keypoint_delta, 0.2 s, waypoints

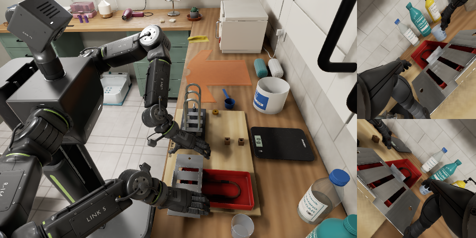R -20 629 288, 10 99 0, 99 -10 2, 81, tips 12 -31 89, 18 110 89, 4 111 91, -10 111 88, -26 105 69. L 2 629 473, 10 99 -3, -96 10 26, 81, tips 13 31 89, 18 -110 90, 3 -111 90, -11 -111 88, -25 -103 72. Base. Camera 1601, -4 68 73, 100 6 0

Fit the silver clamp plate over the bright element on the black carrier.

R501500501t500500500m500500500r500500500l500500501 L500500502t500500499r500500500l499498497 B500500500
